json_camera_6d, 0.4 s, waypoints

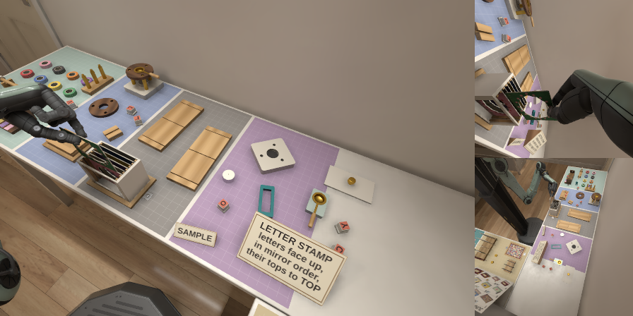R -356 -50 522, 70 60 37, 47 -79 39, 0, tips 20 49 148, 22 65 150, 8 54 76, -13 52 67. Base. Camera 619, 5 -62 -78
{"arm": {"position": [-0.356, -0.050, 0.522], "rotation": [-0.528, 0.095, 0.844, 0.474, -0.792, 0.385], "gripper": 0.000, "thumb": [0.020, 0.049, 0.148], "index": [0.022, 0.065, 0.150], "middle": [0.008, 0.054, 0.076], "ring": [-0.013, 0.052, 0.067]}, "base": [0.000, 0.000, 0.000]}

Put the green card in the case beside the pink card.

{"arm": {"position": [-0.357, -0.042, 0.530], "rotation": [-0.529, 0.106, 0.842, 0.473, -0.787, 0.396], "gripper": 0.000, "thumb": [0.021, 0.058, 0.145], "index": [0.024, 0.056, 0.146], "middle": [0.008, 0.054, 0.076], "ring": [-0.013, 0.052, 0.067]}, "base": [0.000, 0.000, 0.000]}
